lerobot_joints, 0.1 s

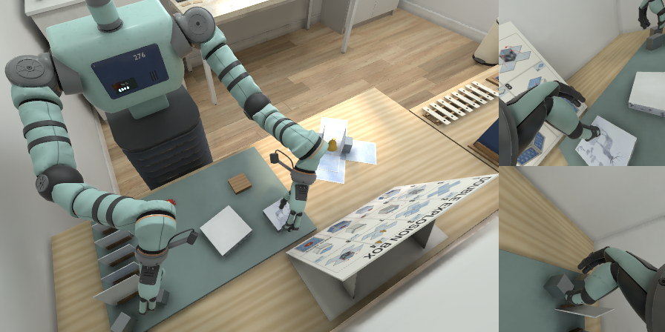R joints 70 23 -46 61 58 -122 109, 644 -178 96, -12 -23 -97, 82 -58 3, 46, tips 13 10 104, 18 68 105, 4 69 105. L joints 50 21 3 67 76 -93 17, 637 189 86, -12 -35 -93, -92 40 -3, 51, tips 13 -8 104, 18 -71 105, 4 -71 105. Torso joints 240. Base. Camera 881 -9 740, -54 25 -80, 49 87 -7
{"right_j1.pos": 70.5, "right_j2.pos": 22.5, "right_j3.pos": -45.6, "right_j4.pos": 61.1, "right_j5.pos": 58.3, "right_j6.pos": -122.2, "right_j7.pos": 109.3, "right_grip.pos": 56, "right_thumb_x.pos": 12.8, "right_thumb_y.pos": 10.3, "right_thumb_z.pos": 104.3, "right_index_x.pos": 17.8, "right_index_y.pos": 68.3, "right_index_z.pos": 105.4, "right_middle_x.pos": 3.9, "right_middle_y.pos": 68.6, "right_middle_z.pos": 105.1, "left_j1.pos": 50.3, "left_j2.pos": 20.8, "left_j3.pos": 3.3, "left_j4.pos": 66.9, "left_j5.pos": 76.3, "left_j6.pos": -92.8, "left_j7.pos": 17.0, "left_grip.pos": 63, "left_thumb_x.pos": 12.5, "left_thumb_y.pos": -7.7, "left_thumb_z.pos": 104.4, "left_index_x.pos": 17.6, "left_index_y.pos": -71.0, "left_index_z.pos": 105.4, "left_middle_x.pos": 3.6, "left_middle_y.pos": -71.3, "left_middle_z.pos": 105.3, "t1.pos": 239.9, "forward.pos": 0.0, "left.pos": 0.0, "turn_left.pos": 0.0}

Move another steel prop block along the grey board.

{"right_j1.pos": 67.8, "right_j2.pos": 23.0, "right_j3.pos": -47.3, "right_j4.pos": 61.3, "right_j5.pos": 55.6, "right_j6.pos": -117.8, "right_j7.pos": 108.2, "right_grip.pos": 57, "right_thumb_x.pos": 12.8, "right_thumb_y.pos": 10.0, "right_thumb_z.pos": 104.4, "right_index_x.pos": 17.8, "right_index_y.pos": 67.5, "right_index_z.pos": 105.4, "right_middle_x.pos": 3.9, "right_middle_y.pos": 68.4, "right_middle_z.pos": 105.1, "left_j1.pos": 50.3, "left_j2.pos": 20.8, "left_j3.pos": 3.3, "left_j4.pos": 66.8, "left_j5.pos": 76.3, "left_j6.pos": -92.7, "left_j7.pos": 16.9, "left_grip.pos": 63, "left_thumb_x.pos": 12.5, "left_thumb_y.pos": -7.8, "left_thumb_z.pos": 104.4, "left_index_x.pos": 17.7, "left_index_y.pos": -71.0, "left_index_z.pos": 105.4, "left_middle_x.pos": 3.7, "left_middle_y.pos": -71.4, "left_middle_z.pos": 105.3, "t1.pos": 239.9, "forward.pos": 0.1, "left.pos": -0.2, "turn_left.pos": 0.0}
